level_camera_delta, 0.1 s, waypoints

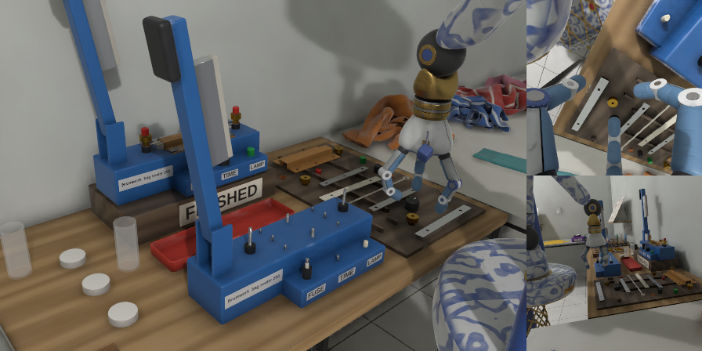R 282 429 833, -1 100 -1, -68 0 73, 65, tips 0 -48 147, 30 17 137, -32 19 140. Base. Camera 528, 1 43 90, 100 -3 0

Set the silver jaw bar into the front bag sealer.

R550510540501495498481t500515488i495497496m506496493 B501499500
